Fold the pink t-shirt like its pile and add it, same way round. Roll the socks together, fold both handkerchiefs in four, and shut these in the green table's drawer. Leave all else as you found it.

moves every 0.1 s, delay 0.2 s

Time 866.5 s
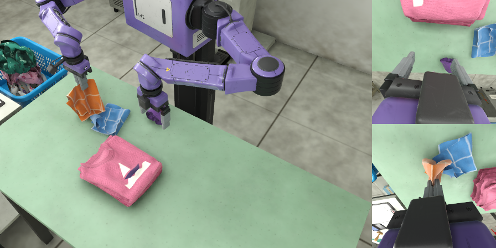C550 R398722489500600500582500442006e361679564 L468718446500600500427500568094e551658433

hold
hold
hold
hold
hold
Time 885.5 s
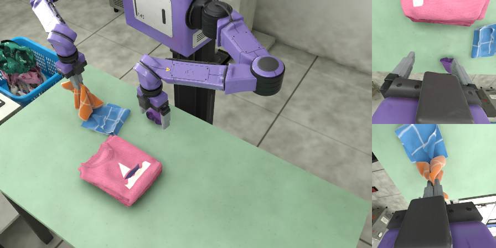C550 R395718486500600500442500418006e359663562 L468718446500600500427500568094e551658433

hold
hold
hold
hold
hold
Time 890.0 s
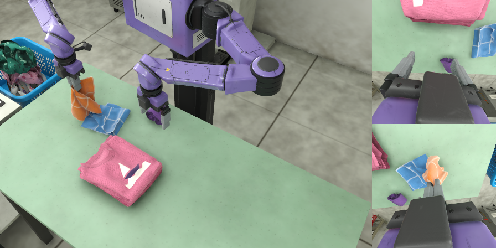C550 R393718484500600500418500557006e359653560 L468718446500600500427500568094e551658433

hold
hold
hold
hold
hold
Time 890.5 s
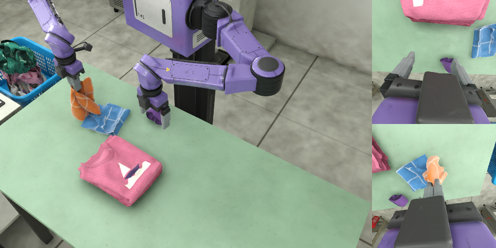C550 R393718484500600500418500558006e359653560 L468718446500600500427500568094e551658433

hold
hold
hold
hold
hold
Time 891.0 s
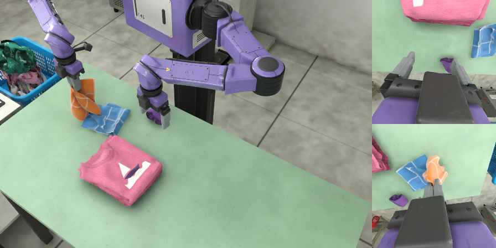C550 R393718484500600500418500558006e359653560 L468718446500600500427500568094e551658433

hold
hold
hold
hold
hold
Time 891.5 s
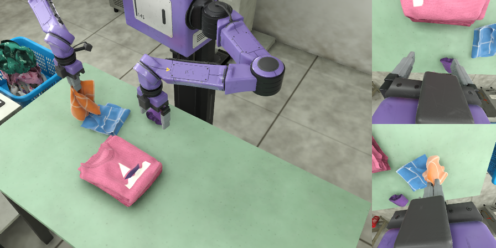C550 R393718484500600500418500558006e359653560 L468718446500600500427500568094e551658433

hold
hold
hold
hold
hold
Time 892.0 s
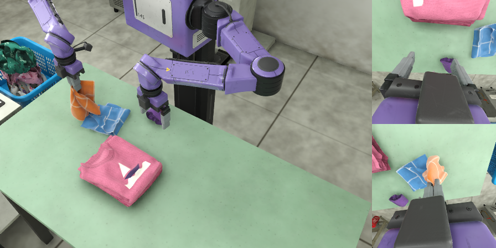C550 R393718484500600500418500558006e359653560 L468718446500600500427500568094e551658433

hold
hold
hold
hold
hold
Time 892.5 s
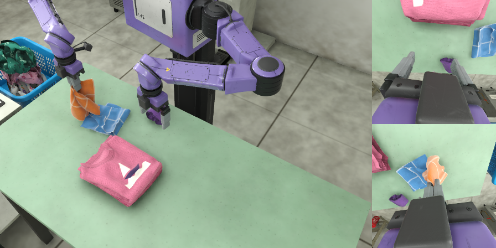C550 R393718484500600500418500558006e359653560 L468718446500600500427500568094e551658433

hold
hold
hold
hold
hold
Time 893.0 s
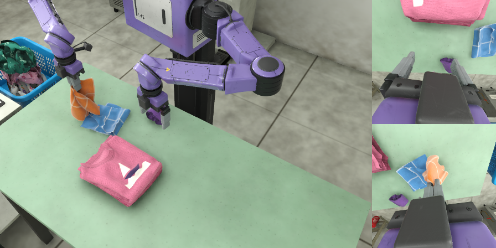C550 R393718484500600500418500558006e359653560 L468718446500600500427500568094e551658433

hold
hold
hold
hold
hold
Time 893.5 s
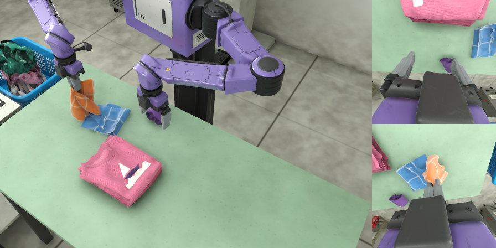C550 R393718484500600500418500558006e359653560 L468718446500600500427500568094e551658433

hold
hold
hold
hold
hold
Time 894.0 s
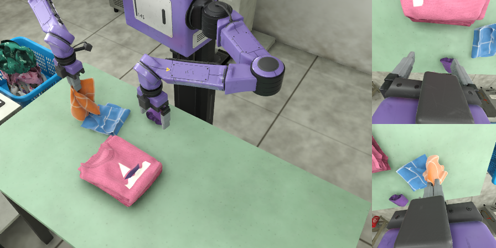C550 R393718484500600500418500558006e359653560 L468718446500600500427500568094e551658433

hold
hold
hold
hold
hold
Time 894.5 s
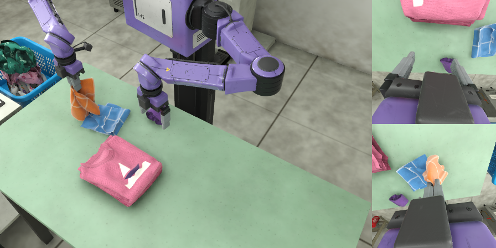C550 R393718484500600500418500558006e359653560 L468718446500600500427500568094e551658433

hold
hold
hold
hold
hold
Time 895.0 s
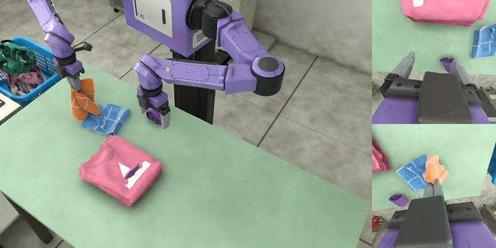C550 R393718484500600500418500558006e359653560 L468718446500600500427500568094e551658433

R500498500500502500500
R500495500500505500500
R500492500500508500500
R501490500500510500500e500494501
R500489500500512500500e500494501
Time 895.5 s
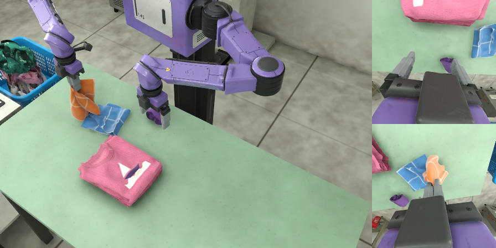C550 R393717484500600500420500561006e359652560 L468718446500600500427500568094e551658433

R500488500500513500500e501493499
R500488500500513500500e501490500
R501488500500512500500e501491500
R501490500500510500500
R500492500500508500500
